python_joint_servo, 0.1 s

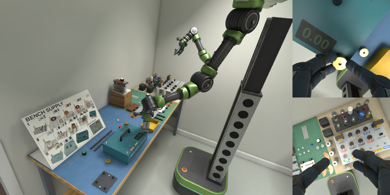R joints 17 12 128 48 -110 110, 534 -265 1243, 37 -4 -93, -26 -96 -6, 42, tips 0 -30 145, 12 29 147, -12 29 146. L joints 49 21 57 37 -93 66, 437 536 897, 0 1 -100, 47 -88 -1, 15, tips 0 16 144, 12 -16 146, -12 -16 146. Torso joints 828. Base. Camera 111 1299 1556, 36 -81 -46, -89 -45 9
right.servo_j([0.291, 0.208, 2.226, 0.831, -1.917, 1.918])
right.gripper.move(0.042)
right.move_thumb(0.000, -0.030, 0.145)
right.move_index(0.012, 0.029, 0.147)
right.move_middle(-0.012, 0.029, 0.146)
left.servo_j([0.860, 0.358, 0.997, 0.638, -1.621, 1.146])
left.gripper.move(0.015)
left.move_thumb(0.000, 0.016, 0.144)
left.move_index(0.012, -0.016, 0.146)
left.move_middle(-0.012, -0.016, 0.146)
torso.move(0.828)
base.move(0.000, 0.000, 0.000)

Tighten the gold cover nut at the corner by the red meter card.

right.servo_j([0.291, 0.209, 2.225, 0.831, -1.917, 1.918])
left.servo_j([0.809, 0.501, 0.772, 0.390, -1.852, 0.595])
left.gripper.move(0.001)
left.move_thumb(0.000, 0.008, 0.141)
left.move_index(0.012, -0.008, 0.143)
left.move_middle(-0.012, -0.010, 0.144)
